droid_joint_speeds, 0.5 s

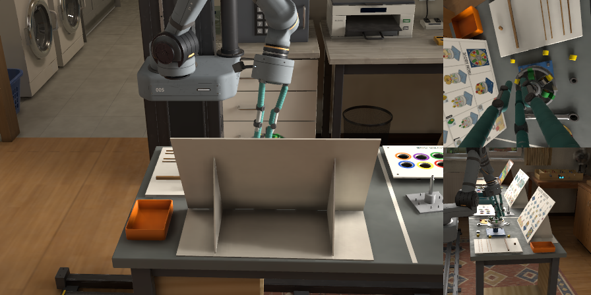R joints -15 -53 20 116 -42 57 -50, 421 283 931, 30 -17 -94, -84 -52 -17, 24. Torso joints 719. Base. Camera 1819 334 1593, -89 -10 -45, -9 100 -4

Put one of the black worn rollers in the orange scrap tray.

[0.01, -0.01, 0.03, 0.02, 0.00, -0.05, 0.04, 0.82, 0.000, 0.000, 0.000, 0.000]
